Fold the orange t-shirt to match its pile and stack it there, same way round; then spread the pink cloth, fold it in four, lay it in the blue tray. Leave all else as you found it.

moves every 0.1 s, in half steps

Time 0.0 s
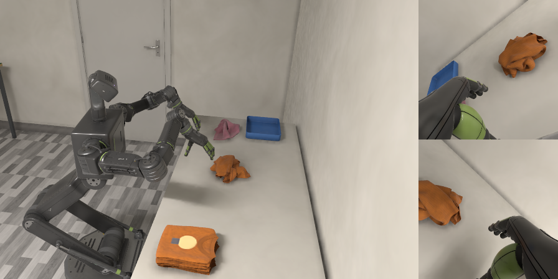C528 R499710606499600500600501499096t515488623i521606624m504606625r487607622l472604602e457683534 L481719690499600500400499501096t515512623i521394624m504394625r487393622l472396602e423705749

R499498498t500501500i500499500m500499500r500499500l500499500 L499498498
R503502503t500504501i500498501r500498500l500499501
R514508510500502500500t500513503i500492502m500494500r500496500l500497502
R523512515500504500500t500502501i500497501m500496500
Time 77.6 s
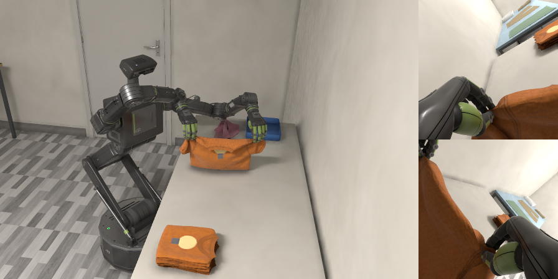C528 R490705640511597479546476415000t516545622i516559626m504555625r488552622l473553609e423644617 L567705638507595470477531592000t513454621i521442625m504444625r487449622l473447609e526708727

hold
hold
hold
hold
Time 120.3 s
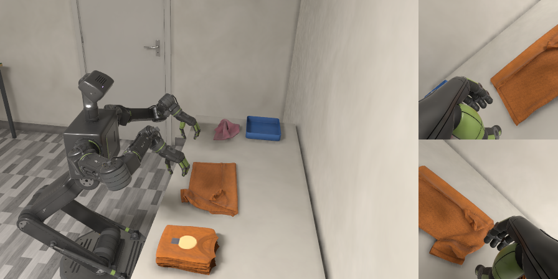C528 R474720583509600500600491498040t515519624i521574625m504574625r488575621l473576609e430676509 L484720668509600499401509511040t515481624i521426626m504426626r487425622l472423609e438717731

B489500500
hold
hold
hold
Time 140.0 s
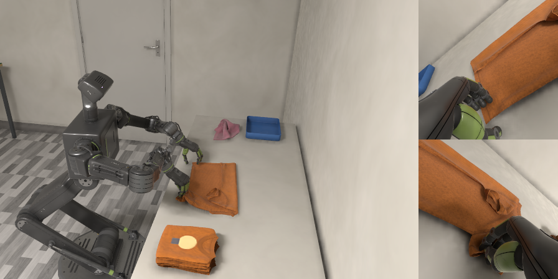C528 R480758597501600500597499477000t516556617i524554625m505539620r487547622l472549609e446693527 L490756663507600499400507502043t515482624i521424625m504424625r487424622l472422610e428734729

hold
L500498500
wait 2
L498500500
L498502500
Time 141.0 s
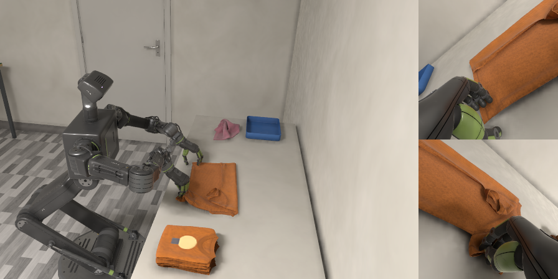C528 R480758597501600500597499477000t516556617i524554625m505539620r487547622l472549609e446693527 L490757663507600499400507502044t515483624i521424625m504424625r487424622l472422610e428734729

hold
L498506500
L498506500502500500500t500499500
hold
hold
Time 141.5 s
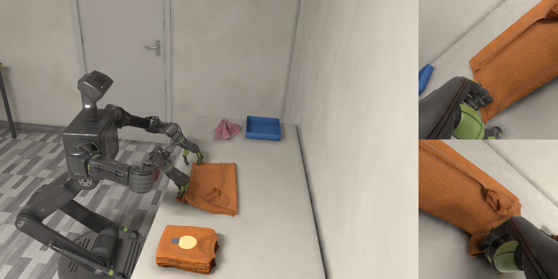C528 R480758597501600500597499477000t516556617i524554625m505539620r487547622l472549609e446693527 L490757663507600500400507502044t515483624i521424625m504424625r487424622l472422610e428734728

L498504500t500498500i500501500m500501500r500504500l500504500
Lt500493499i500503499m500502499r500506500l500506500
L500504500t501486498i500507499m500504499
Lt502476495i499512498m500506499r500503500
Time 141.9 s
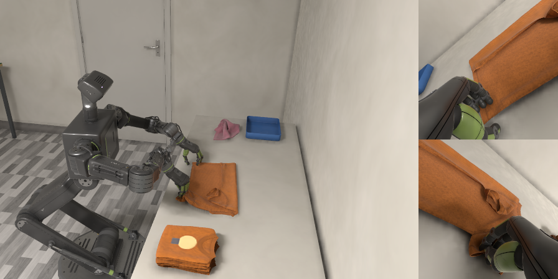C528 R480758597501600500597499477000t516556617i524554625m505539620r487547622l472549609e446693527 L490758663507600500400507502031t515474623i521429625m504427625r487429622l472428610e428734728

L502502500t502476494i499512498m500507499r500502500l500502500
Lt502481494i500512498m500508499r500504500l500504500
L500500500t499513504i501494502m500498501r500502500l500502500
L500504500t498512505i500495502m500499501r500505500l500505500
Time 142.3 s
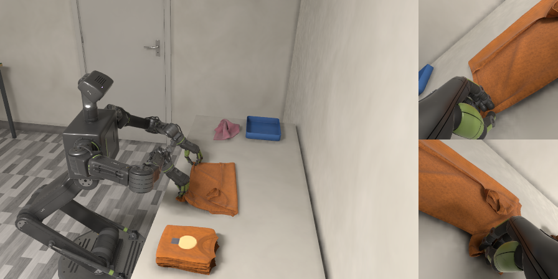C528 R480758597501600500597499477000t516556617i524554625m505539620r487547622l472549609e446693527 L491758663507600500400507502013t516463621i521437624m504432624r487432622l472431610e428735728

L500506500t499508504i500497501m500499501r500504500
L500508500t499502501r500503500l500503500
L502508500t499507502i500500501m500503501r500499500l501499500
L502506500t499502501m500501500r500502500l501501500
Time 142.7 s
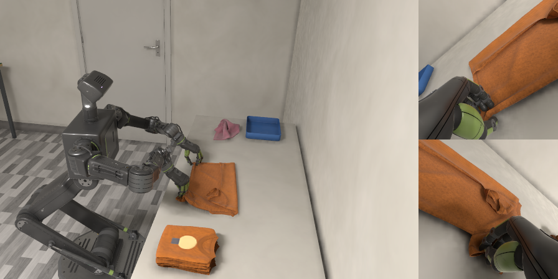C528 R480758597501600500597499477000t516556617i524554625m505539620r487547622l472549609e446693527 L491758663508600500400508502017t516466623i521436625m504433625r487436622l472434610e428735728

Lt500495499i500503499m500501499l500502500
L500506500t501486496i500508498m500503499r500503500l500503500
Lt502481494i500510497m500505499
L500504500t501487495i500507498
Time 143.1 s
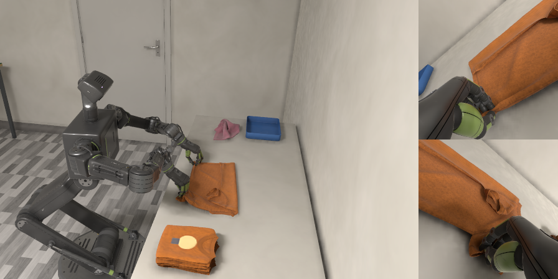C528 R480758597501600500597499477000t516556617i524554625m505539620r487547622l472549609e446693527 L492758663507600500400507502002t516456620i521441624m504436624r487438622l473436610e428735728

Lt501491496i500506498m500503499r500502500l500502500
L498504500t501492497
Lt501493498i499505499m500502500r500502500l500502500
Lt500494498
L500506500t501492497i499506498m500502500r500501500l500501500
Lt501489495i500509497m500503499r500502500l500502500
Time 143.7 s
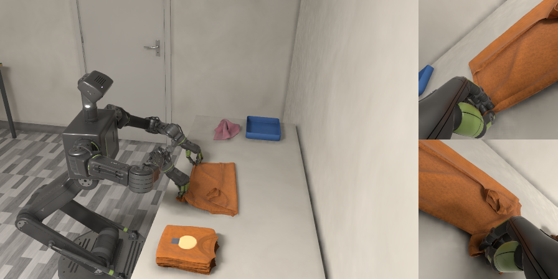C528 R480758597501600500597499477000t516556617i524554625m505539620r487547622l472549609e446693527 L492758663508600500400508502000t516455621i521441624m504441623r487442622l473440610e428735728

Lt502485493i500510497m500503499
L500504500t503479489i500514495m500505499
Lt503477488i499515494m500505498
L502506500i499516494m500505498r500501500l500501500
Lt503477487i499517494
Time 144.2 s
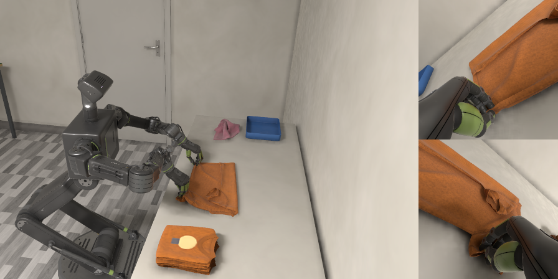C528 R480758597501600500597499477000t516556617i524554625m505539620r487547622l472549609e446693527 L493758663508600500400508502000t516454621i521441624m504443623r487443622l473441610e428735728

L500504500t503476487m500505498r500501500
Lr500501500l500501500
L500506498i498518493r500502500
Lt502475486l500502500
Lm501503499
hold
L498504500
Li499519493m500504499
hold
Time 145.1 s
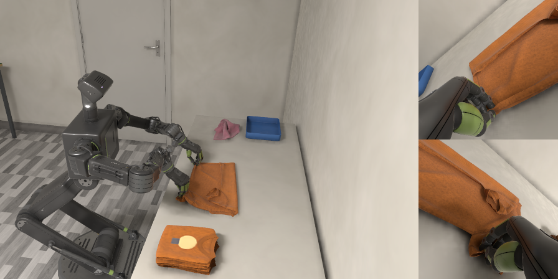C528 R480758597501600500597499477000t516556617i524554625m505539620r487547622l472549609e446693527 L493758663508600500400508502000t517454621i522441625m504445622r488445622l472443610e429735727

hold
Lt502475486i496519492r500501500l500501500
hold
Lt503475486i497520492m501504498
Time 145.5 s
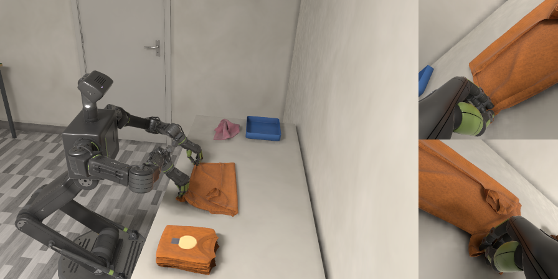C528 R480758597501600500597499477000t516556617i524554625m505539620r487547622l472549609e446693527 L493758663508600500400508502000t515453621i519440625m504446623r488446622l472444610e429735727

hold
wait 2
R498498500
R500486500 L500500500500500504500
R504472500500498502500 L502494500
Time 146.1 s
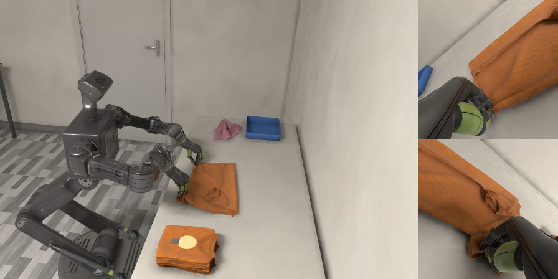C528 R480756597500600500597500478000t516557617i524554625m505539620r487547622l472549609e446692527 L493758663506600500400506502000t515453621i519440625m504446623r488446622l472444610e429735727

R506464498500496504500 L504486500500500504500
R508462498500496504500 L504480500500500506500
R512460500502496504500 L506478500500500506500t504475486
R518460500502496504500 L508478500500500504500
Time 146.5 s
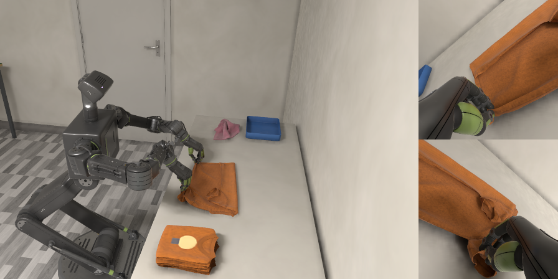C528 R483748597497600501598503481000t516557617i524553624m505539620r487547622l472549609e445688526 L495754663502600500400502502000t515453621i518440625m504446623r488446622l472444610e432733726

R524460497500496504500 L512480500500500504500i501522491r500501500
R528462497500496504500 L516480500500500506500m500505498
R532466497e498480502 L518482500500500506500
R536468497500496502500 L520482500502500504500
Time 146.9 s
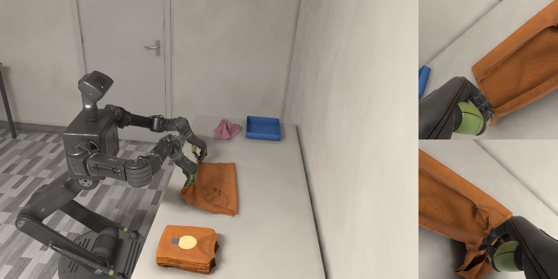C528 R489741596494600501598506483000t516558617i524553624m505539620r487547622l472549609e444684526 L498751663498600500400498502000t515452621i516440625m504446623r488447622l472444610e435731724

R536472497500496504500 L518486500500500504500
R536474499500496504500 L518486500500500504500l500501500
R534480499 L520488502500500504500
R534484497502498502500 L520490502500500504500
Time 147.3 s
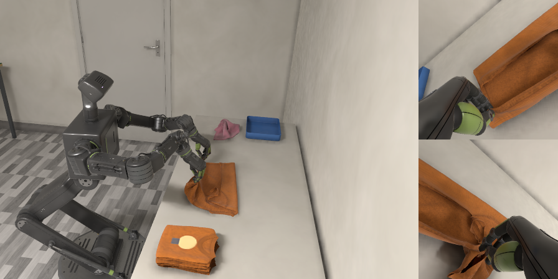C528 R498736596491600500599509486000t516558617i524553624m505539620r487547622l472549609e445682528 L503748663495600500400495502000t516452621i516440625m504446623r488447622l472445610e439729721

R532486497502498502500 L516492500500500504500
R526490497500498502500 L514492500
R514494500
hold
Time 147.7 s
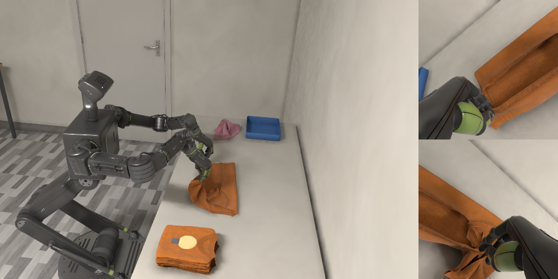C528 R503735596490599501599510487000t516558617i524553624m505539620r487547622l472549609e446683530 L506747663493600500400493502000t516452621i516440625m504446623r488447622l472445610e440727719

hold
R498498498
hold
hold
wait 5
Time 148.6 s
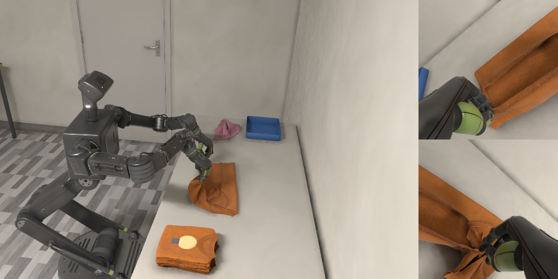C528 R503735596490599501599510487000t516558617i524553624m505539620r487547622l472549609e446683530 L506748663493600500400493502000t516452621i516440625m504446623r488447622l472445610e440727719

R512498498500498500500 L506496500500500502500
R526498497500496502500 L516492500500500504500
R534498497502496504500 L520492500500500504500
R538498497502496504500e508502516 L520494500500500504500
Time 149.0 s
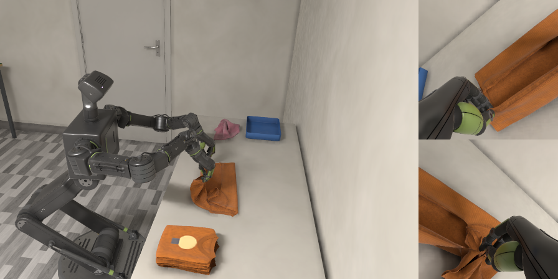C528 R507735595488599501599512489000t516558617i524553624m505539620r487547622l472549609e447683532 L508747663491600500400491502000t516452621i516440625m504446623r488447622l472445610e442726717

R540500499500496502500e511500522 L520496500500500506500
R542502499500496502500e513502526 L522498499500500506500
R542512497500496504500 L522504501502500504500
R540522495500496504500 L522508501502500504500
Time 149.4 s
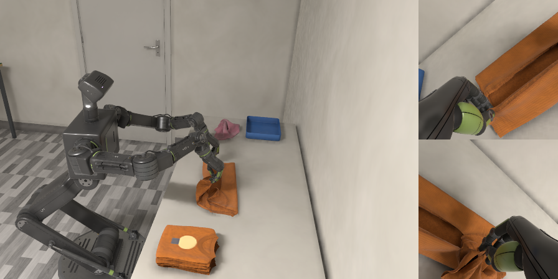C528 R517736595485599501599515492000t516558617i524553624m505539620r487547622l472549609e450684537 L513747664487599501401486502000t516452621i516440625m504445623r488447622l472445610e445724714

R536528497500496504500 L520510500500500506500
R528530497502496504500 L514512500500500506500
R520532500502494502500 L510514500500500506500
R514534500500496502500 L508514500500500504500
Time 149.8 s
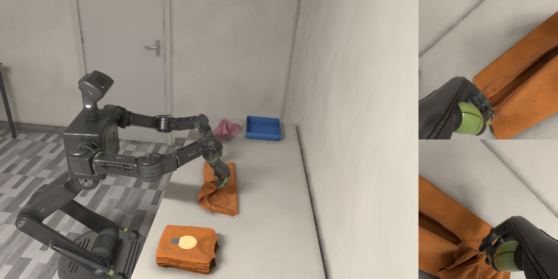C528 R524743594481598501598519496000t516558617i524553624m505539620r487547622l472549609e452689541 L517750664482598501402482502000t516452621i516440625m504445623r488447622l472445610e447724711

R510532500500496502500 L504514500500498504500
R504530500500496504500 L502512500500498504500
R500516500 L500506500500500502500
hold
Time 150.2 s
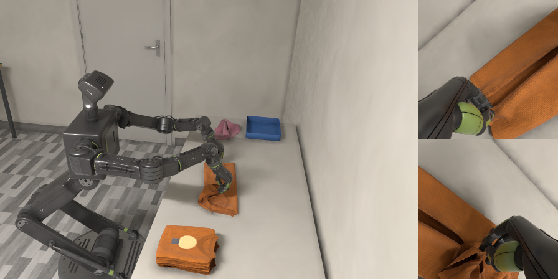C528 R525750595479598500598521499000t516558617i524553624m505539620r487547622l472549609e453693543 L518753664479598500402479502000t516452621i516440625m504445623r488447622l472445610e448724709

R498498498
hold
hold
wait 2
R498496500t502505497i496489495m500503501r500502500l500502500
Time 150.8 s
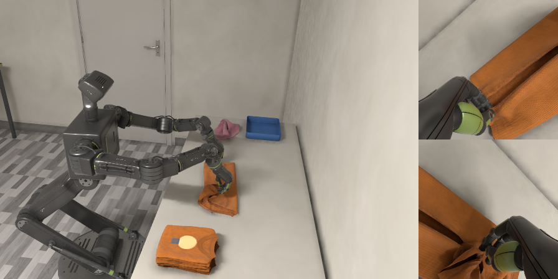C528 R525750594479598500598521499000t516558617i524553624m505539620r487547622l472549609e453693543 L518753664479598501402479502000t516452621i516440625m504445623r488447622l472445610e447724709

R500496500t500491504i497497498m500511503r500507500l498507501
Rt500480508i498502501m500512504r500510501l500507500
Rt500477509i498503501m499511504r500508500l500508500
Rt500473509i498503501m499511505
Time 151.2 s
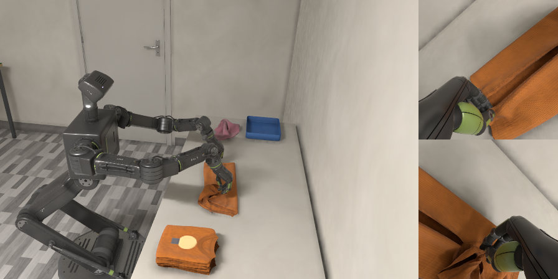C528 R526750594479598500598521499000t515557617i523555625m505541618r487556622l472557610e453693544 L518753664479598501402479502000t516452621i516440625m504445623r488447622l472445610e447724710

Rt501470509i498502500l500502500
Rt501466509i498502500m499512506
Rt502461509i498505500m499518507r500502500l501502499
Rt502458509
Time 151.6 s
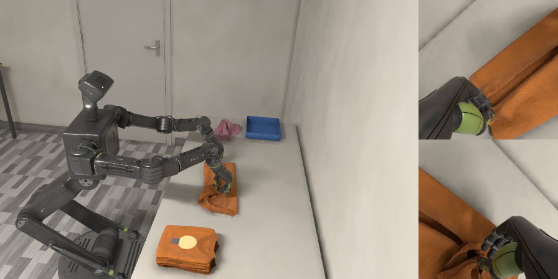C528 R526750594479598500598521499006t516533625i521558625m504550622r487558622l472559609e453693544 L518753664479598501402479502000t516452621i516440625m504445623r488447622l472445610e447724710

Rt499494501i499502500m500509503l500502500
R500496498t499512498i500499500
Ri501501500m500503501r500502500l500502500 L498498498
Rl500502500
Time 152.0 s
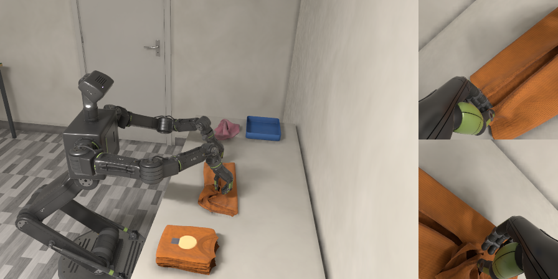C528 R526750594479598500598521499014t515531625i521560625m504560625r487560622l473562609e453693544 L518753664479598501402479502000t516452621i516440625m504445623r488447622l472445610e447724709

Rt500501499i500504500m500504500r500504500l500504500
R500498500i500503500
hold
R500498498
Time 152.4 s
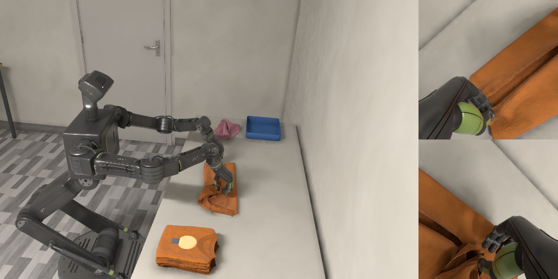C528 R526750594479598500598521499017t515531624i521563625m504563625r487563622l472565609e454693544 L518753664479598501402479502000t516452621i516440625m504445623r488447622l472445610e448724709

Rt500498500i500502500m500503500r500503500l500502500
hold
Rt500498500i500502500m500502500r500502500l500502500
R498496498
Rt500497500i500503500m500502500r500502500l500503500
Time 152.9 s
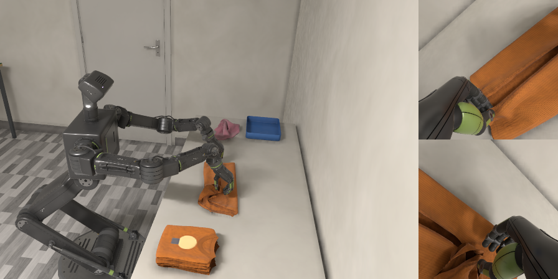C528 R526749594479598500598521499022t515529624i521565625m504566625r487566622l472568609e454693544 L518753664479598501402479502000t516452621i516440625m504445623r488447622l472445610e448724709

R500496500i500502500
Rt500496500i500504500m500504500r500504500l500504500
R500498500
R500498498
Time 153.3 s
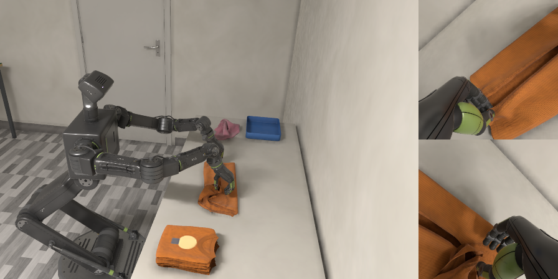C528 R527749594479598500598521498029t515525624i521569625m504569625r487570622l472572609e454693544 L518753664479598501402479502000t516452621i516440625m504445623r488447622l472445610e448724709

hold
Rt500497500i500502500m500502500r500502500l500502500
hold
R500496500l500502500
hold
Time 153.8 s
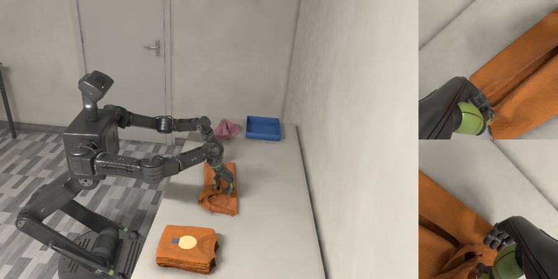C528 R527749594479598500598521499034t515522624i521571625m504571625r487572622l472574609e454693544 L518753664479598501402479502000t516452621i516440625m504445623r488447622l472445610e448724709

hold
hold
R504474494500502496500t500499500i500502500m500502500r500501500l500501500
R510450490500502492500t500497500i500503500m500503500r500503500l500503500
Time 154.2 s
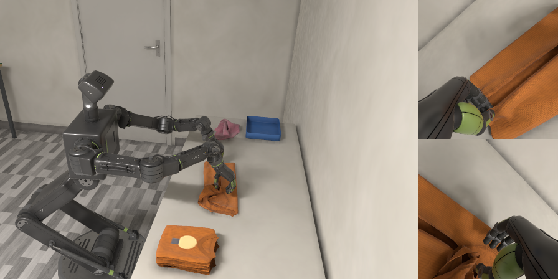C528 R528746593481598501598519498036t515521624i521573625m504573625r487573622l472575609e454692544 L518753664479598501402479502000t516452621i516440625m504445623r488447622l472445610e448724709

R506440488500500488500e494470488
R498442486500500488500e490466480
R482444482500500488500e483474464
R466448481500500486500e477478451
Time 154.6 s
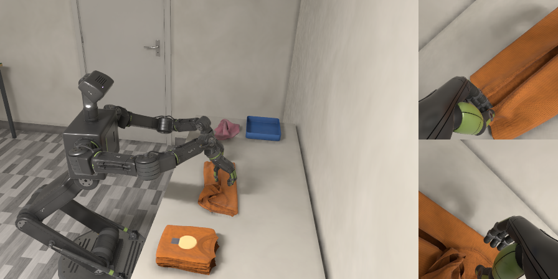C528 R527734590490600500600510498040t515519624i521574625m504574625r487575622l472577609e451685539 L518753664479598500402479502000t516452621i516440625m504445623r488447622l472445610e448724709

R447454479500500488500e471478443
R433462478500500490500e464480439
R427472480500500490500e463484441
R434480484500500492500
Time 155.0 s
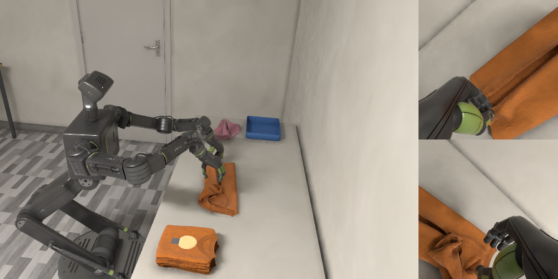C528 R513726586500600500600500498040t515519624i521574625m504575625r487575622l472577609e443681525 L518753664479598501402479502000t516452621i516440625m504445623r488447622l472445610e448725709

R460488489500500496500
R486498496
hold
R498498502
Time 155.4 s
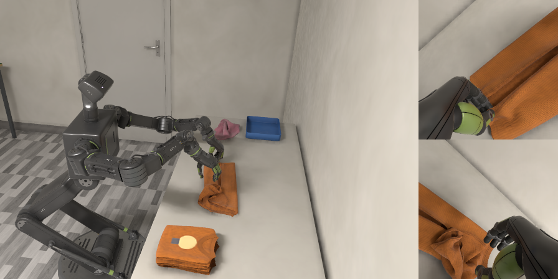C528 R510726585501600500600499498040t515519624i521574625m504575625r487575622l472577609e441681522 L518753664479598501402479502000t516452621i516440625m504445623r488447622l472445610e448725709

hold
hold
R498504518
R499514538
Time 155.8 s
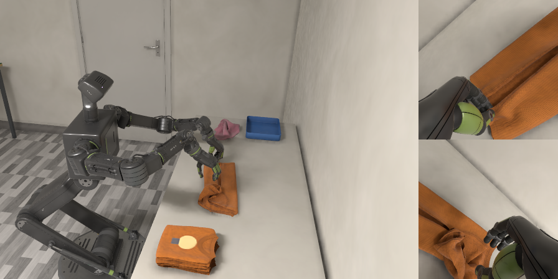C528 R510726586500600500600500498040t515519624i521574625m504575625r487575622l472577609e441681523 L518753663479598501402479502000t516452621i516440625m504445623r488447622l472445610e448724709

R497522550
R495528550i500501500m500501500r500501500
R495532546500500500500
R497538540
